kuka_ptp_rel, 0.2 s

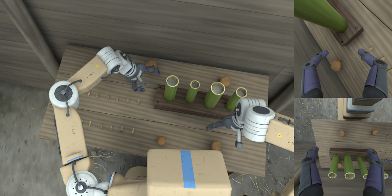R joints 147 20 -108 115 -68 47 96, 307 -156 1045, 0 0 -100, 0 100 0, 126, tips 0 -74 146, 0 74 147. L joints 99 31 -100 74 -56 24 97, 521 161 875, 12 -52 -85, -71 55 -44, 79, tips 0 48 146, 0 -48 146. Torso joints 420. Base. Camera -6 85 2091, 35 6 -94, 17 -99 0

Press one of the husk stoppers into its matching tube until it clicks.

L: PTP_REL {A1 2.32, A2 -1.38, A3 -2.51, A4 4.28, A5 0.36, A6 -8.99, A7 -4.16}
L: GRIP(79.6)
